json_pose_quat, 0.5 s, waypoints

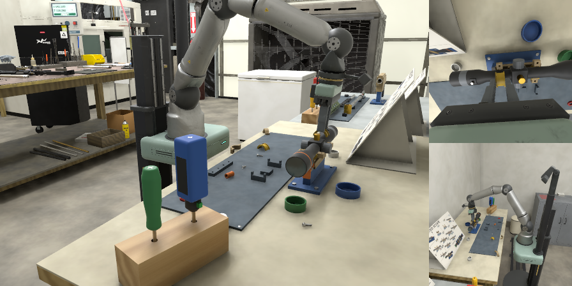R 576 -95 135, -9 0 -100, 0 -100 0, 21. Base. Camera 791 -1048 378, -49 82 -30, 86 51 -2
{"arm": {"position": [0.576, -0.095, 0.135], "rotation": [0.000, 0.999, 0.000, -0.045], "gripper": 0.021}, "base": [0.000, 0.000, 0.000]}

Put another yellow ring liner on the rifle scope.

{"arm": {"position": [0.576, -0.095, 0.129], "rotation": [0.001, 0.999, 0.001, -0.043], "gripper": 0.000}}
